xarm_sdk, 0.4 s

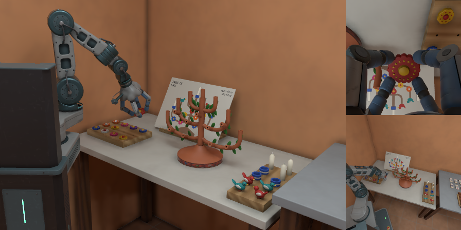R 399 -326 202, 36 -31 -88, 93 13 34, 49, tips 0 -33 157, 34 0 157, 0 35 157, -33 0 157. Base. Camera -1284 -445 712, 95 -2 -30, -2 -100 2
arm.set_servo_cartesian([399.3, -326.2, 201.6, 158.8, 19.8, 90.2])
arm.set_gripper_position(258)
arm.move_thumb(0.0, -33.0, 156.9)
arm.move_index(34.4, 0.0, 157.1)
arm.move_middle(0.0, 34.7, 157.1)
arm.move_ring(-33.3, 0.0, 156.7)
base.move(0.0, 0.0, 0.0)

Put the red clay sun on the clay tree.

arm.set_servo_cartesian([361.8, -344.4, 217.8, 153.9, 24.0, 88.4])
arm.set_gripper_position(180)
arm.move_thumb(0.0, -21.5, 152.8)
arm.move_index(15.6, 0.0, 149.8)
arm.move_middle(0.0, 15.9, 149.8)
arm.move_ring(-15.8, 0.0, 149.7)
